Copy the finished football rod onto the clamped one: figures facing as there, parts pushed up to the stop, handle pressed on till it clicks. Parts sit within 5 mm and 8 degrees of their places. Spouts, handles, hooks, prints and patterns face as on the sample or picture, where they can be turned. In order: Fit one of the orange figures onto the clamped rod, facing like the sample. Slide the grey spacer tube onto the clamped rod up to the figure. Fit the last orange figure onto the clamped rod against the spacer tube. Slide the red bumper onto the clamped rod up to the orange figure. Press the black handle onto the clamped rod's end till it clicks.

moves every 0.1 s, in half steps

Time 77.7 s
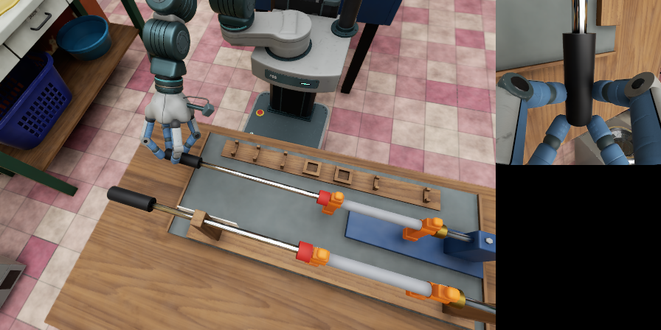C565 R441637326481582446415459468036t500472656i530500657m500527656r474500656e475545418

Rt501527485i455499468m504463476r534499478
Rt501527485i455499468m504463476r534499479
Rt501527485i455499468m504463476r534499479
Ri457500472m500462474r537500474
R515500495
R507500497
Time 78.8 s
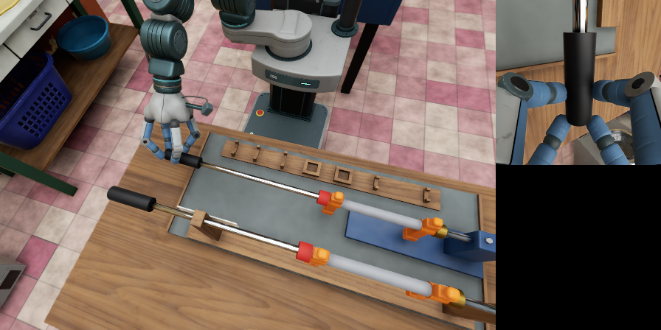C565 R441638326484582445415460466035t500472656i531500657m500526655r475500655e474546419

hold
R497498504
R516498493
R532498484
R534498484
R534498484
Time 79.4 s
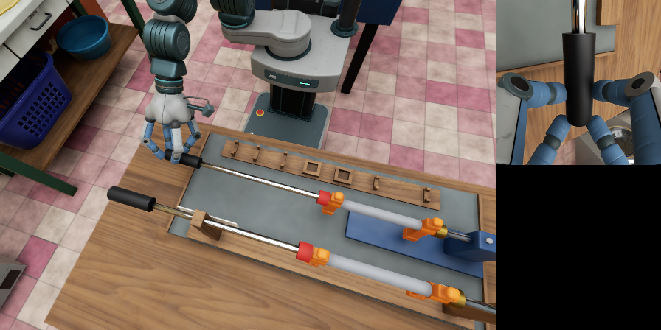C565 R441638326481582446415459468035t500473656i531500657m500527656r475500655e475546418

R533498486
R533498486500494498500
R534498484
hold
hold
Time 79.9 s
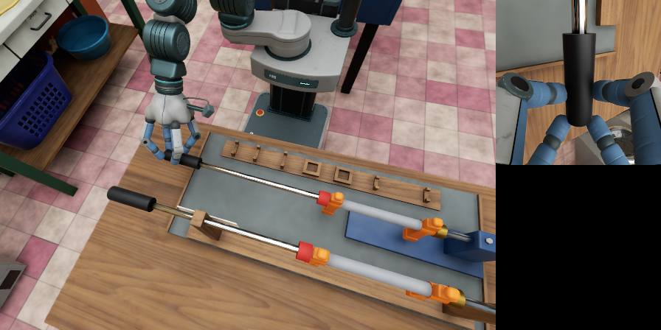C565 R441638325482582446415459467035t500473656i531500657m500527656r474500655e474546418

R542498484
R549498481
hold
hold
R533498488
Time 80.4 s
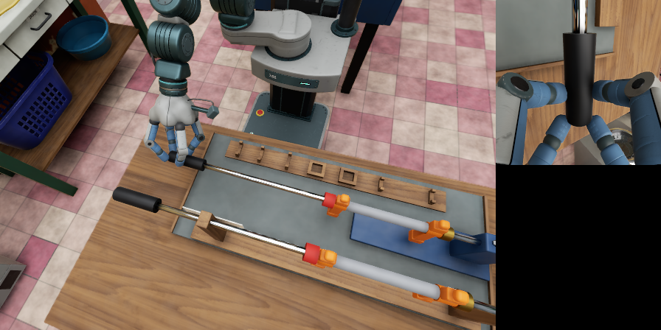C565 R444638324482582446415459467035t500473656i531500657m500527656r475500655e475546417

hold
R522498492
R513498496
R504498501
R495500503
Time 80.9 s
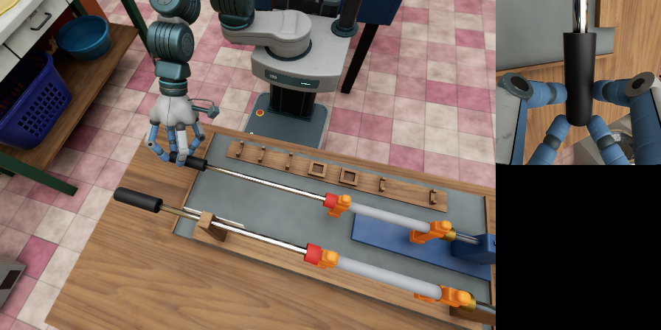C565 R444638324483582445415460466035t500472656i531500657m500527655r475500655e475546418

R489500506
R488500508500500500500
R488500508
hold
hold
